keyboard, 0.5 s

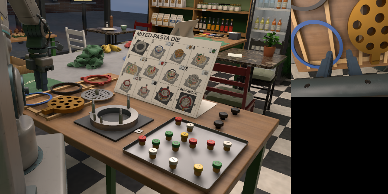R -385 358 995, 0 100 0, 78 0 -62, 26. Base. Camera 437, 1 36 93, 100 -3 0

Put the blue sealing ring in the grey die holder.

> d2 f17 s1
